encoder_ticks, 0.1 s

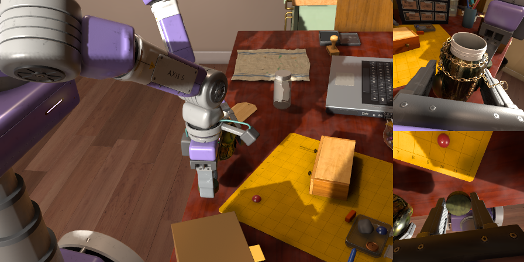R joints -9 83 27 74 -64 53 -122, 471 100 798, -1 0 -100, 16 -99 0, 42. L joints 57 69 18 98 68 45 7, 471 210 822, 59 -76 -28, -79 -62 0, 77. Torso joints 281. Camera 693 -513 1362, -30 78 -55, 95 31 -8
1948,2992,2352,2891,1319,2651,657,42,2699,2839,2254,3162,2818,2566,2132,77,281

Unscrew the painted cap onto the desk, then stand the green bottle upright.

1949,3027,2336,2868,1306,2627,657,33,2699,2842,2244,3141,2803,2582,2149,67,281
